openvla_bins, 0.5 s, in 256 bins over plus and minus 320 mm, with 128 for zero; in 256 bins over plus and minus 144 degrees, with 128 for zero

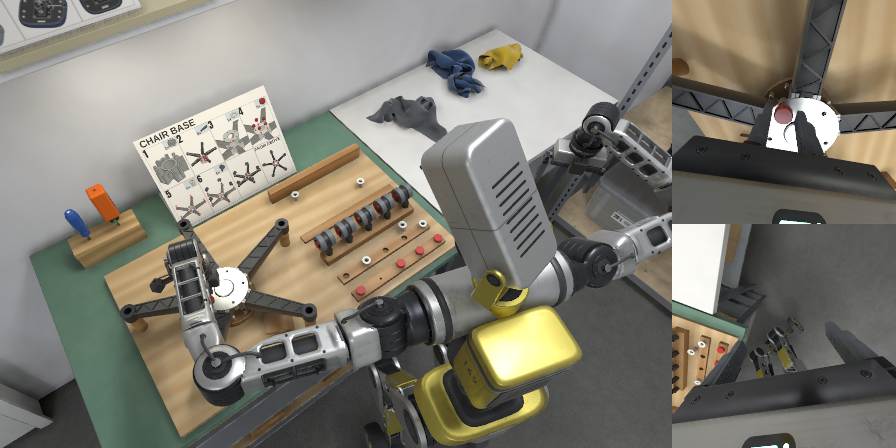R 582 -107 1137, 0 58 81, 96 23 -17, 110. L -320 187 1106, 0 58 81, -18 -80 57, 32. Base. Camera 1124, -1 -58 -81

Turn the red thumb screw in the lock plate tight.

128 128 128 128 128 128 255 128 128 128 128 122 119 0 128 128 128
